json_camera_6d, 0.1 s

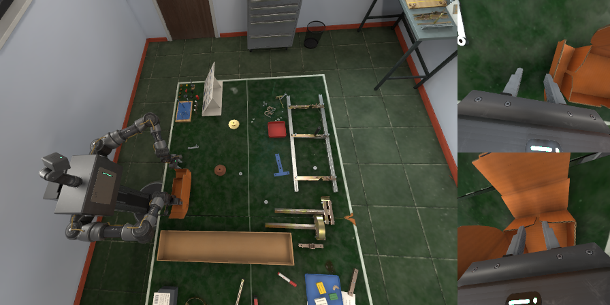R -400 404 1522, 24 37 90, -97 6 24, 34. L -413 106 1616, 31 36 88, -3 93 -37, 45. Base. Camera 1584, -10 -37 -93
{"right": {"position": [-0.400, 0.404, 1.522], "rotation": [-0.033, 0.929, -0.369, -0.969, 0.060, 0.238], "gripper": 0.034}, "left": {"position": [-0.413, 0.106, 1.616], "rotation": [0.950, -0.085, -0.302, -0.033, 0.930, -0.366], "gripper": 0.045}, "base": [0.000, 0.000, 0.000]}

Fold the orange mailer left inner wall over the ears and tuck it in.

{"right": {"position": [-0.401, 0.407, 1.528], "rotation": [-0.033, 0.929, -0.370, -0.972, 0.056, 0.228], "gripper": 0.035}, "left": {"position": [-0.415, 0.127, 1.586], "rotation": [0.950, -0.085, -0.300, -0.033, 0.930, -0.366], "gripper": 0.060}, "base": [0.000, 0.000, 0.000]}
